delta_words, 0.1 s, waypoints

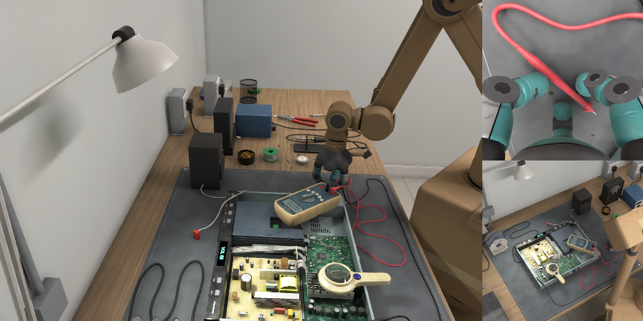R 280 662 995, 2 100 1, -49 1 -87, 32, tips 0 -26 120, 23 13 119, -23 13 120. Camera 1471, 0 51 86, 100 0 0

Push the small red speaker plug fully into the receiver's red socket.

R left 12 up 22 near 6 open 1t500499500i500500500m499500499
